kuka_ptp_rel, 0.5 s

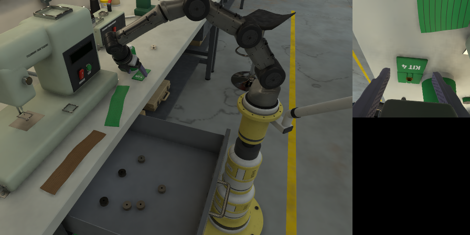R joints 25 37 18 66 -36 76 -56, 390 -332 209, -43 -43 -80, 71 -70 0, 65. Camera 658 571 771, -34 -67 -65, -90 43 2

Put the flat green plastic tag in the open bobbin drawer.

PTP_REL {A1 0.65, A2 -0.07, A3 0.85, A4 0.81, A5 -0.48, A6 -1.62, A7 0.51}
